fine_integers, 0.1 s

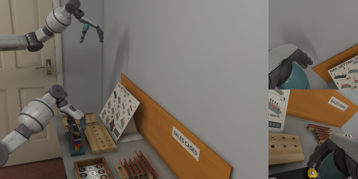R 573 -286 142, 0 0 -100, 71 -71 0, 22, tips 16 34 153, 35 76 155, 8 78 155. L 800 131 587, 0 0 -100, -100 0 0, 119, tips 22 14 152, 30 -130 154, 6 -130 154. Base. Camera 236 -1608 888, 44 83 -34, 89 -45 5
57277,-28634,14245,29010,11984,5,2223,1644,3417,15326,3489,7607,15464,835,7752,15493,80042,13111,58705,22195,-22233,24,11900,2155,1361,15192,2991,-12960,15360,582,-13012,15448,0,0,0

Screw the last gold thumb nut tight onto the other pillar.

57268,-28647,14406,28118,13951,7,2353,1750,3320,15271,3489,7808,15465,852,7796,15393,80028,13125,58709,22195,-22232,27,11900,2155,1360,15192,2991,-12959,15360,582,-13012,15448,-3,-7,-5
